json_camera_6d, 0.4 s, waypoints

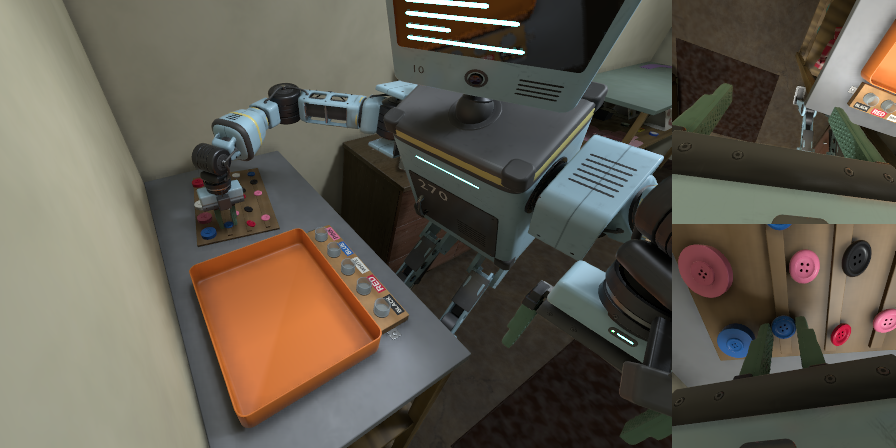R -319 -5 918, -3 76 65, 87 -29 39, 27. L 244 162 327, -2 76 64, -62 -52 59, 110. Base. Camera 628, 3 -76 -65
{"right": {"position": [-0.319, -0.005, 0.918], "rotation": [-0.485, -0.581, 0.654, 0.874, -0.294, 0.387], "gripper": 0.027}, "left": {"position": [0.244, 0.162, 0.327], "rotation": [-0.784, 0.386, -0.486, -0.620, -0.517, 0.590], "gripper": 0.110}, "base": [0.000, 0.000, 0.000]}

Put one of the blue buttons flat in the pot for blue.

{"right": {"position": [-0.316, -0.015, 0.908], "rotation": [-0.487, -0.581, 0.653, 0.873, -0.295, 0.388], "gripper": 0.022}, "left": {"position": [0.244, 0.161, 0.327], "rotation": [-0.784, 0.386, -0.486, -0.620, -0.517, 0.590], "gripper": 0.110}, "base": [0.000, 0.000, 0.000]}
